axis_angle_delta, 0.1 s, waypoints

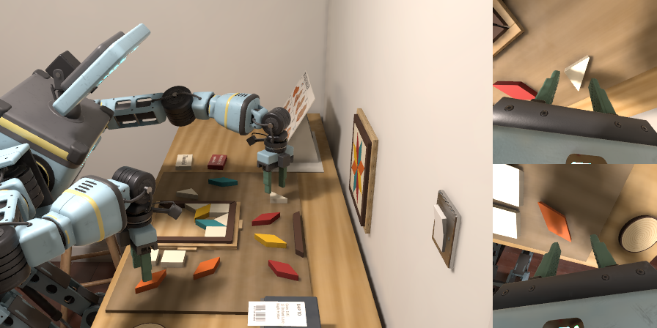R 368 -343 899, 1 0 -100, 47 -88 0, 52. L 696 126 880, 0 0 -100, 73 68 0, 51. Base. Camera 594 -1408 1600, 1 92 -39, 100 -1 -1

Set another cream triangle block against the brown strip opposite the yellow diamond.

right position: 0.0 0.0 0.0
left position: -0.1 -0.1 -0.2; rotation: 0.04 0.10 -0.99 0.6
base: 0.0 0.0 0.0
